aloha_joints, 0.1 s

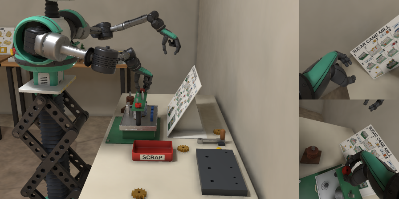R joints 81 18 -96 103 48 -59 55, 418 122 184, -2 1 -100, 75 66 -1, 22, tips 14 23 124, 24 61 126, 6 59 125, -10 43 56, -22 42 51. L joints 66 64 -48 95 65 -75 24, 561 350 335, 0 0 -100, -100 1 0, 38, tips 16 -20 124, 24 -73 126, 6 -73 125, -10 -40 66, -22 -40 59. Torso joints 338. Base. Camera 538 -1520 692, -5 94 -33, 100 5 0
[1.146, 1.122, -0.838, 1.667, 1.135, -1.301, 0.424, 0.39, 0.016, -0.020, 0.124, 0.024, -0.073, 0.126, 0.006, -0.073, 0.125, -0.010, -0.040, 0.066, -0.022, -0.040, 0.059, 1.415, 0.315, -1.671, 1.802, 0.846, -1.024, 0.959, 0.23, 0.014, 0.023, 0.124, 0.024, 0.061, 0.126, 0.006, 0.059, 0.125, -0.010, 0.043, 0.056, -0.022, 0.042, 0.051, 0.338, 0.000, 0.000, 0.000]

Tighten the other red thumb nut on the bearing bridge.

[1.146, 1.123, -0.838, 1.668, 1.135, -1.301, 0.425, 0.39, 0.015, -0.020, 0.124, 0.024, -0.073, 0.126, 0.006, -0.073, 0.125, -0.010, -0.040, 0.066, -0.021, -0.040, 0.059, 1.361, 0.201, -1.643, 1.794, 0.668, -1.381, 1.433, 0.08, 0.017, 0.039, 0.120, 0.022, 0.050, 0.122, 0.006, 0.051, 0.122, -0.010, 0.044, 0.056, -0.021, 0.041, 0.052, 0.338, 0.000, 0.000, 0.000]
